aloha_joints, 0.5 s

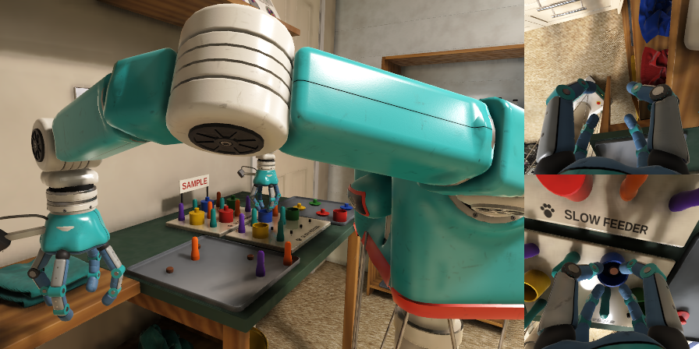R joints 66 100 -76 118 -84 71 3, 365 -452 67, 1 0 -100, -86 -51 0, 35, tips 0 -24 123, 24 0 123, 0 24 123, -24 0 123. L joints 100 48 -100 71 -69 76 45, 576 244 111, 0 0 -100, 99 13 0, 60, tips 0 37 123, 37 0 123, 0 -37 123, -37 0 123. Torso joints 377. Base. Camera 289 676 363, 8 -98 -16, -100 -8 1
[1.754, 0.845, -1.747, 1.235, -1.197, 1.321, 0.788, 0.47, 0.000, 0.037, 0.123, 0.037, 0.000, 0.123, 0.000, -0.037, 0.123, -0.037, 0.000, 0.123, 1.157, 1.744, -1.323, 2.066, -1.474, 1.234, 0.044, 0.28, 0.000, -0.024, 0.123, 0.024, 0.000, 0.123, 0.000, 0.024, 0.123, -0.024, 0.000, 0.123, 0.377, 0.000, 0.000, 0.000]

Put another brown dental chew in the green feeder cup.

[1.755, 0.846, -1.746, 1.235, -1.197, 1.323, 0.787, 0.48, 0.000, 0.037, 0.123, 0.037, 0.000, 0.123, 0.000, -0.037, 0.123, -0.037, 0.000, 0.123, 1.349, 1.664, -1.318, 2.064, -1.400, 1.387, 0.178, 0.23, 0.000, -0.021, 0.122, 0.020, 0.000, 0.122, 0.000, 0.021, 0.122, -0.020, 0.000, 0.123, 0.376, 0.000, 0.000, 0.000]
